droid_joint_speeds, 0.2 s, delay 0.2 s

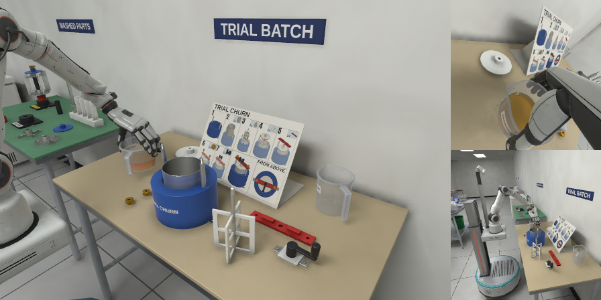R joints -27 22 109 -65 66 97, 599 123 99, 0 -1 -100, 51 -86 1, 136, tips 22 -12 174, 30 149 175, 6 141 178, -18 142 173, -39 140 150. Torso joints 458. Base. Camera -45 -884 641, 69 58 -44, 63 -77 -3

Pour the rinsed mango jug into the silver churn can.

[-0.02, -0.07, 0.10, 0.00, -0.01, 0.04, 0.12, 0.000, 0.000, 0.000, 0.000, 0.000, 0.000, 0.000, 0.000, 0.000, 0.000, 0.000, 0.000, 0.000, 0.000, 0.000, 0.000, 0.000, 0.000, 0.00]
